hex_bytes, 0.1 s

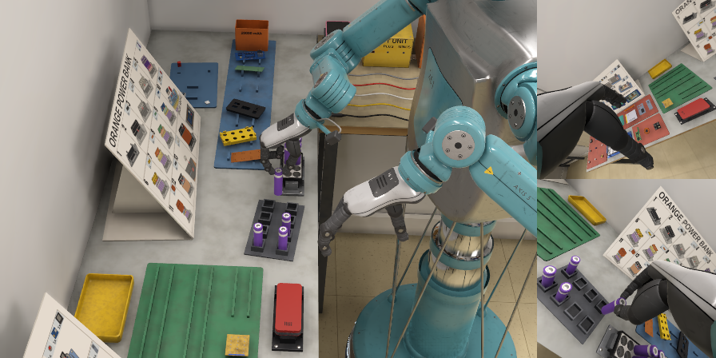R 31 1061 1198, 0 100 -1, -100 0 3, 5, tips 15 32 123, 16 60 125, 7 44 68. L 150 818 770, 0 100 0, 99 0 16, 96, tips 15 12 123, 21 -106 124, 4 -106 125. Base. Camera 1997, 1 67 74, 100 -1 0

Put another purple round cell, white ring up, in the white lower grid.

7047A3800800800800FFF80C805806800800800800800800800800800800800800000800800800800800800800800800800800800
